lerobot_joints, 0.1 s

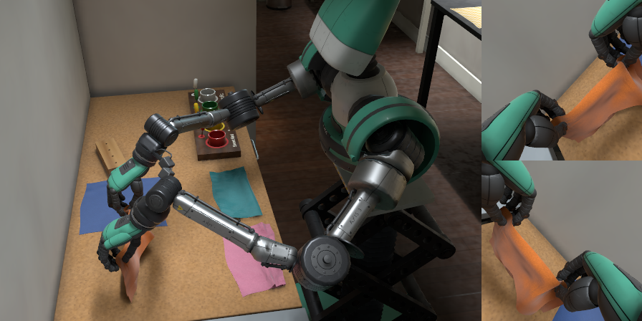R joints 72 3 -53 71 28 -80 36, 630 64 919, 0 0 -100, 97 25 0, 0, tips 17 47 121, 22 59 126, 4 54 124, -12 51 122, -27 52 109. L joints 60 41 -38 90 50 -76 15, 630 231 921, -1 0 -100, -97 24 1, 0, tips 15 -51 121, 22 -63 125, 4 -69 124, -12 -63 121, -27 -66 109. Torso joints 221. Base. Camera 497 1131 1763, -11 -82 -56, -99 14 -1
{"right_j1.pos": 71.6, "right_j2.pos": 2.5, "right_j3.pos": -53.1, "right_j4.pos": 71.3, "right_j5.pos": 28.4, "right_j6.pos": -80.3, "right_j7.pos": 35.7, "right_grip.pos": 0, "right_thumb_x.pos": 17.3, "right_thumb_y.pos": 46.6, "right_thumb_z.pos": 120.8, "right_index_x.pos": 22.2, "right_index_y.pos": 58.7, "right_index_z.pos": 126.2, "right_middle_x.pos": 4.0, "right_middle_y.pos": 53.6, "right_middle_z.pos": 124.0, "right_ring_x.pos": -12.0, "right_ring_y.pos": 50.7, "right_ring_z.pos": 121.7, "right_little_x.pos": -27.4, "right_little_y.pos": 51.9, "right_little_z.pos": 109.1, "left_j1.pos": 60.3, "left_j2.pos": 41.2, "left_j3.pos": -37.9, "left_j4.pos": 89.5, "left_j5.pos": 50.1, "left_j6.pos": -75.8, "left_j7.pos": 14.8, "left_grip.pos": 0, "left_thumb_x.pos": 15.4, "left_thumb_y.pos": -50.8, "left_thumb_z.pos": 120.5, "left_index_x.pos": 21.5, "left_index_y.pos": -62.6, "left_index_z.pos": 125.1, "left_middle_x.pos": 4.3, "left_middle_y.pos": -68.9, "left_middle_z.pos": 123.8, "left_ring_x.pos": -12.5, "left_ring_y.pos": -63.4, "left_ring_z.pos": 121.4, "left_little_x.pos": -27.5, "left_little_y.pos": -66.0, "left_little_z.pos": 109.2, "t1.pos": 220.9, "forward.pos": 0.0, "left.pos": 0.0, "turn_left.pos": 0.0}

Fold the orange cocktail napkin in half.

{"right_j1.pos": 70.0, "right_j2.pos": 3.9, "right_j3.pos": -53.4, "right_j4.pos": 76.4, "right_j5.pos": 27.8, "right_j6.pos": -82.9, "right_j7.pos": 37.5, "right_grip.pos": 0, "right_thumb_x.pos": 17.3, "right_thumb_y.pos": 55.8, "right_thumb_z.pos": 116.8, "right_index_x.pos": 20.6, "right_index_y.pos": 44.8, "right_index_z.pos": 121.1, "right_middle_x.pos": 4.2, "right_middle_y.pos": 50.9, "right_middle_z.pos": 122.6, "right_ring_x.pos": -12.0, "right_ring_y.pos": 50.7, "right_ring_z.pos": 121.7, "right_little_x.pos": -27.3, "right_little_y.pos": 52.3, "right_little_z.pos": 109.1, "left_j1.pos": 58.2, "left_j2.pos": 43.6, "left_j3.pos": -36.9, "left_j4.pos": 94.1, "left_j5.pos": 50.8, "left_j6.pos": -76.8, "left_j7.pos": 16.6, "left_grip.pos": 0, "left_thumb_x.pos": 16.7, "left_thumb_y.pos": -58.7, "left_thumb_z.pos": 116.6, "left_index_x.pos": 20.8, "left_index_y.pos": -52.8, "left_index_z.pos": 122.0, "left_middle_x.pos": 4.3, "left_middle_y.pos": -68.8, "left_middle_z.pos": 123.9, "left_ring_x.pos": -12.5, "left_ring_y.pos": -63.4, "left_ring_z.pos": 121.4, "left_little_x.pos": -27.4, "left_little_y.pos": -65.9, "left_little_z.pos": 109.2, "t1.pos": 220.9, "forward.pos": 0.2, "left.pos": 0.0, "turn_left.pos": 0.0}
